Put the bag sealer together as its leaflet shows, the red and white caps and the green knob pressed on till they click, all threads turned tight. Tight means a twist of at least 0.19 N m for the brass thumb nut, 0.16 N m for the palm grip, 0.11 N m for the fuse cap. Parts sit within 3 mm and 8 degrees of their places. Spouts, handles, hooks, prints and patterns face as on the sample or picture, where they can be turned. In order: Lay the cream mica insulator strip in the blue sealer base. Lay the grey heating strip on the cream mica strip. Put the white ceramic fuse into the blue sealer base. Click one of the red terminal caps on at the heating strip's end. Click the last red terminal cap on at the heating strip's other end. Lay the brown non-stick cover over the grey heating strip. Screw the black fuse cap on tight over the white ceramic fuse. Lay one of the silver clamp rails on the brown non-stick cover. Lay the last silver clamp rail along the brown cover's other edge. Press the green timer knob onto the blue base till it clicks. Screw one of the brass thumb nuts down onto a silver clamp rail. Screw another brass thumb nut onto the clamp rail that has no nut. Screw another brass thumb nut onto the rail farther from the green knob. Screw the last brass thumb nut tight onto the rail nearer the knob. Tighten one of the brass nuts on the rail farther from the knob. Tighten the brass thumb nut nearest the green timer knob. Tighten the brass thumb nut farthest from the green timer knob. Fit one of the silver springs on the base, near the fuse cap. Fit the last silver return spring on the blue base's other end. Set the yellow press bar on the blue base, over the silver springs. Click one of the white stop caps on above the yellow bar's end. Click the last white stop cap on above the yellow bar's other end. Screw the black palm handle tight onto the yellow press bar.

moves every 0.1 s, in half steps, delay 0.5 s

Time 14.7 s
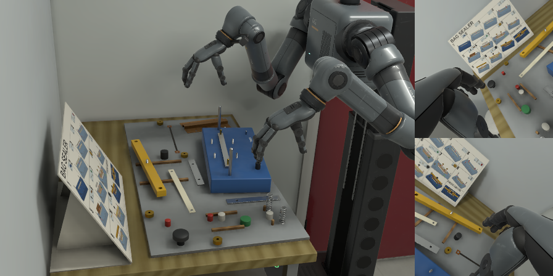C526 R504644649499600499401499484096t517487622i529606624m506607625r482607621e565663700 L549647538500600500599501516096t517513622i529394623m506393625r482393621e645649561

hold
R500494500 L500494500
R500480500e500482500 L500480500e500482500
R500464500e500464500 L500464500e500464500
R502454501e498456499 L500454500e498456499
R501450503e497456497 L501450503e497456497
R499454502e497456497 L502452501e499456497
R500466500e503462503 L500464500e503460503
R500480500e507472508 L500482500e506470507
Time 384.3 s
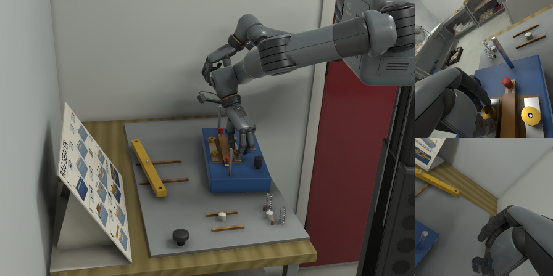C526 R514659693499600500400499498027t517525623i525568624m506569624r487540566e624632718 L530688619499600501424499565026t516476624i525434625m506434624r486457556e548598568

L501500498502396501500r500500504e514498405
L501500498502396501500
L501500498502396501500e522484409
L503500499502396501500
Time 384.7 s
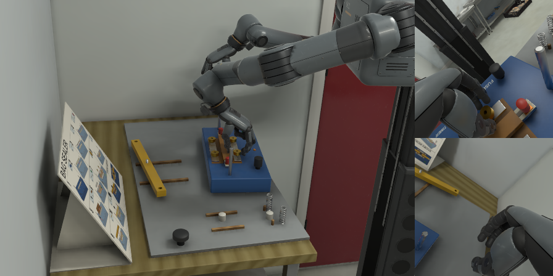C526 R514659693499600500400499498027t517525623i525568624m506569624r487540566e624632718 L529688618498600500400498500027t517475624i525431625m506432624r487460561e547600559

L502498501502410501500
L502498501502426501500
L504500502502434501500e529510456
L505500502502434501500
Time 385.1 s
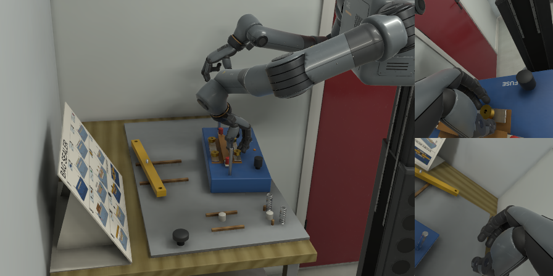C526 R514659693499600500400499498027t517525623i525568624m506569624r487540566e624632718 L529688618498600499430498428027t517475624i525431625m506432624r487460566e550599539

L505500502501434503500
L504500502503434503500
L502500501501424503500
L502500501499408502500
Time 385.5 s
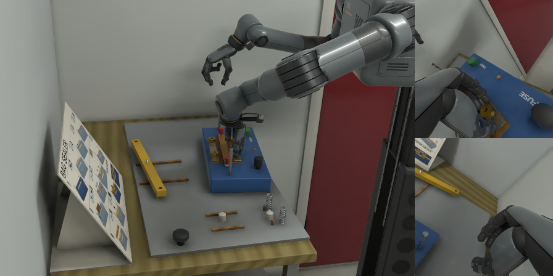C526 R514659693499600500400499498027t517525623i525568624m506569624r487540566e624632718 L529687618500600498494498400027t517475624i526431625m506432624r487460566e556596523

L499500502501398503500
L499498502500396504500
L499500502498394504500e559586573
L499500502499394502500
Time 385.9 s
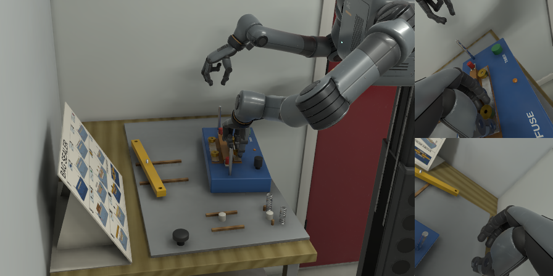C526 R514659693499600500400499498027t517525623i525568624m506569624r487540566e624632718 L530688618500600499538499408027t517475624i526431625m506432624r487460566e566608517

L499500502499394502500
L501502503497394501500e527546611
L504502502497394501500e509526612
L502502501498394499500
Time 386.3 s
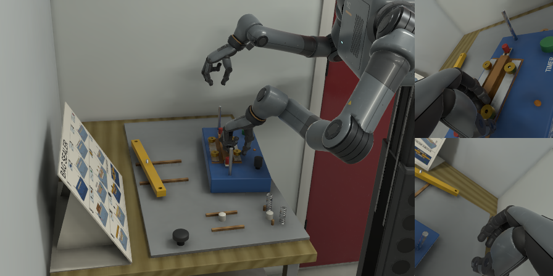C526 R515659693499600500400499498027t517525623i525568624m506569624r487540566e624632718 L530688618501600500595499469027t517475624i526431625m506432624r487460566e587635526

L502502501498420499500
L502502501496462498500i500499500
Le493498510
hold
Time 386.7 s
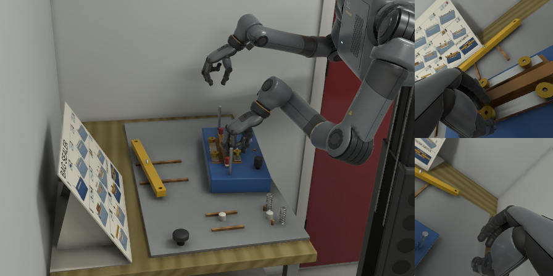C526 R514659693499600500400499498027t517525623i525568624m506569624r487540566e624632718 L529688618500600501592499538027t517475624i525432625m506432624r487460566e593644543

hold
hold
L502502501t500494500i500504500m500505500
L502504501500504500500
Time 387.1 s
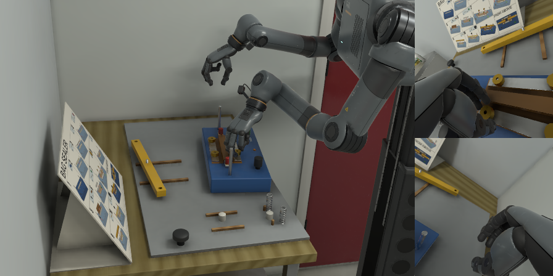C526 R514659693499600500400499498027t517525623i525568624m506569624r487540566e624632718 L529688619500600501565499576026t517475624i525432625m506432624r487460566e595646561

L502504501501506498500m500505500
L500500500499514497500t500498499i500499500m500500499
L498500499500548500500t501494498i500501499m500501499r500500499
L500500500500586500500t501490497i500504499m500503499r500500497e485488403
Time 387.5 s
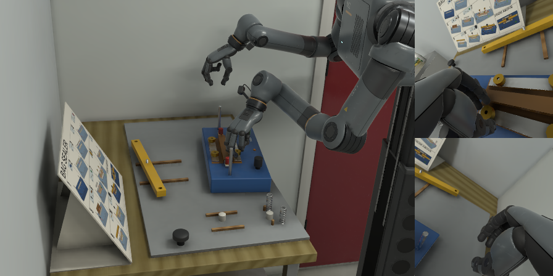C526 R514659693499600500400499498027t517525623i525568624m506569624r487540566e624632718 L530688618500600500565500576026t517475624i525432624m506432624r487460566e594646561

L501500498500602500500t501487497i500504499m500504499
L500500496500606500500i500505499m500504498r500500497e475460385
L499498497500606500500t500488497i500506499m500505498r500500497
L499500497501606498500e464436400
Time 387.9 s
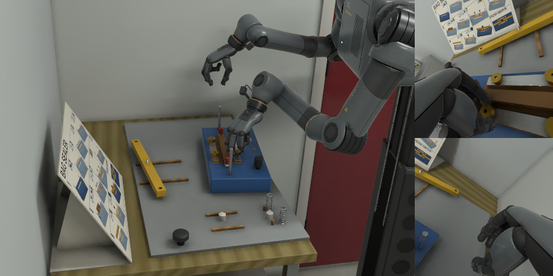C526 R514659693499600500400499498027t517525623i525568624m506569624r487540566e624632718 L530689618501600500572499569020t517472624i525435625m506436624r487460566e594646559

L499500497501608498500r500500497
L501500498503608499500r500500497e441412431
L500500500503606499500
L500500500501602498500
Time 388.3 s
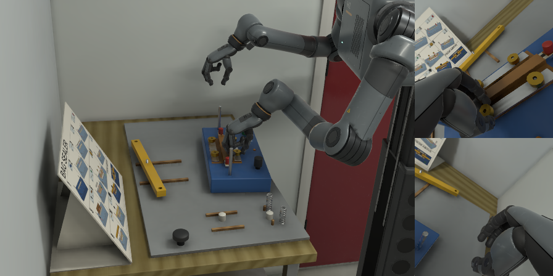C526 R515659693499600500400499498027t517525623i525568624m506569624r487540566e624632718 L530689618500600499600500500017t518469623i525435624m506437624r487460563e589641537

L500500500501586498500r500499498
L500500500501568498500
L500498500501562498500
L498500499500558500500r500498499
